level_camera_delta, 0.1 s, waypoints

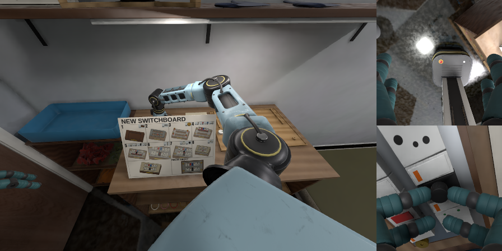R -167 565 530, -8 100 3, -35 0 -94, 14, tips 18 -15 110, 19 15 110, -19 12 107, -19 -12 107. L -463 352 75, 0 100 0, 58 0 81, 112, tips 19 66 131, 19 -66 131, -19 -66 131, -19 66 131. Base. Head -54 46. Camera 624, 0 72 69, 100 0 0

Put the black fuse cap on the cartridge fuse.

R510498510500590500486t500503498i500494496m500500500r500500500 L500501499500500500500 B500500500 E501500
